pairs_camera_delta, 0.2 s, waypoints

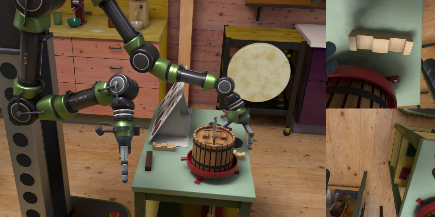R -118 169 1160, -2 89 45, -9 -45 89, 126, tips 0 -75 146, 12 74 147, -12 74 147. L 288 138 1516, -10 95 29, 91 20 -36, 109, tips 0 64 145, 12 -62 147, -12 -63 146. Base. Camera 856, 2 -90 -44

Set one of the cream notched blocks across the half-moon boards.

R: position x=+0 y=+0 z=+0 index index_x=+0 index_y=+0 index_z=+0 middle middle_x=+0 middle_y=+0 middle_z=+0 | L: position x=+0 y=+18 z=+9 grip=+1 thumb thumb_x=+0 thumb_y=+0 thumb_z=+0 index index_x=+0 index_y=+0 index_z=+0 middle middle_x=+0 middle_y=+0 middle_z=+0 | base forward=+0 left=+0 turn_left=+0.0
